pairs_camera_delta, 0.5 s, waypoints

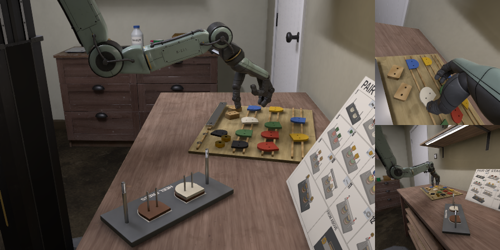R 213 -77 1235, 2 94 35, 95 -13 27, 69, tips 20 12 149, 31 100 150, 9 100 150, -13 49 79. Base. Camera 452, -2 -94 -35

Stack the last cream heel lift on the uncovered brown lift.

position x=+0 y=+0 z=+0 rotation rx=+0.5 ry=+31.4 rz=+11.6 grip=+1 thumb thumb_x=-1 thumb_y=+0 thumb_z=+0 index index_x=+0 index_y=+0 index_z=+0 middle middle_x=+0 middle_y=-1 middle_z=+0 ring ring_x=+0 ring_y=+0 ring_z=+0 | base forward=+0 left=+0 turn_left=+0.0
